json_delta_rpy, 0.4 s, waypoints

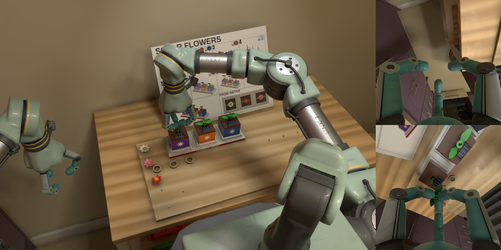R 543 31 139, 0 0 -100, -100 -9 0, 6, tips 0 -17 133, 7 4 132, -7 5 132. L 447 387 146, 0 -1 -100, 30 -95 1, 42, tips 0 29 133, 25 -14 133, -25 -14 133. Base. Camera -115 177 847, 66 -18 -73, -29 -96 -3

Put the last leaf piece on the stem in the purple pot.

{"right": {"position": {"x": 13.1, "y": -5.5, "z": 7.5}, "rotation": {"roll": -0.3, "pitch": -0.4, "yaw": -7.0}, "grip": 0.00, "thumb": {"thumb_x": 0.0, "thumb_y": 3.8, "thumb_z": -1.9}, "index": {"index_x": -2.4, "index_y": -1.3, "index_z": -1.9}, "middle": {"middle_x": 3.0, "middle_y": -3.8, "middle_z": -2.8}}, "left": {"rotation": {"roll": 0.0, "pitch": 0.0, "yaw": 0.7}, "grip": 0.30, "thumb": {"thumb_x": 0.0, "thumb_y": 0.3, "thumb_z": 0.8}, "index": {"index_x": 0.6, "index_y": -0.5, "index_z": -0.1}, "middle": {"middle_x": -0.5, "middle_y": -0.5, "middle_z": -0.1}}, "base": {"forward": 0.2, "left": 0.6, "turn_left": 0.0}}
